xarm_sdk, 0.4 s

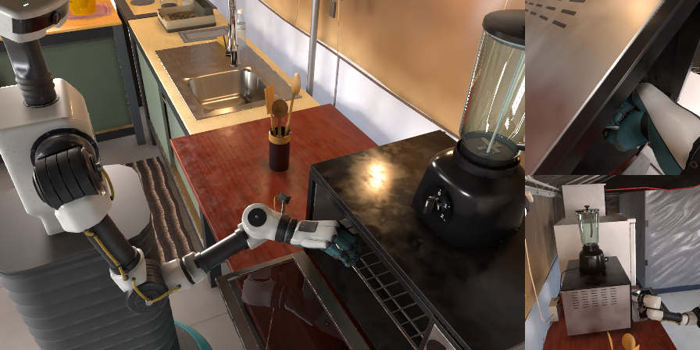R 542 -380 124, 55 -50 -67, 51 -45 74, 15, tips 15 32 123, 21 61 125, 4 63 125, -13 60 122, -28 60 110. Camera 95 -920 886, 31 72 -62, 92 -40 0
arm.set_servo_cartesian([542.4, -380.2, 124.1, 132.4, 0.5, 48.1])
arm.set_gripper_position(132)
arm.move_thumb(15.0, 32.2, 123.5)
arm.move_index(21.0, 61.0, 125.3)
arm.move_middle(4.3, 63.1, 124.7)
arm.move_ring(-12.6, 59.6, 122.1)
arm.move_little(-28.0, 60.1, 109.6)

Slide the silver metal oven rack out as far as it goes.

arm.set_servo_cartesian([533.5, -379.6, 123.2, 132.9, 0.3, 48.1])
arm.set_gripper_position(0)
arm.move_thumb(21.0, 70.8, 102.9)
arm.move_index(20.1, 39.2, 115.5)
arm.move_middle(4.9, 52.4, 120.2)
arm.move_ring(-11.8, 51.6, 119.3)
arm.move_little(-27.9, 60.4, 109.6)
